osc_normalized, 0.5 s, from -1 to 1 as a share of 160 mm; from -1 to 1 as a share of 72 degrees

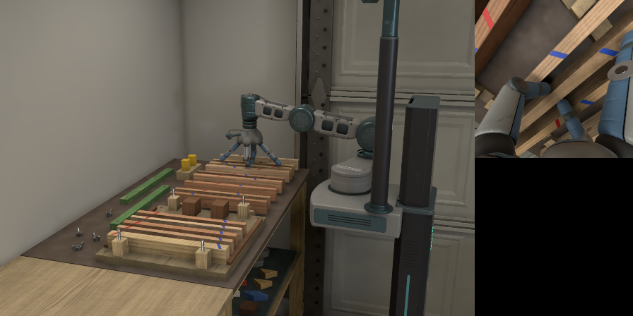R 518 -199 56, 0 0 -100, 8 -100 0, 23, tips 0 -21 157, 124 0 138, 0 21 158, -124 0 138. Base. Camera -253 1741 679, 38 -88 -27, -92 -39 -1

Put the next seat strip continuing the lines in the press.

[0.001, 0.004, -0.004, 0.000, 0.000, 0.000, 1.00, 0.000, 0.135, -0.087, -0.039, 0.000, 0.033, 0.000, -0.205, -0.153, 0.037, 0.000, 0.037, 0.000, 0.000, 0.000]
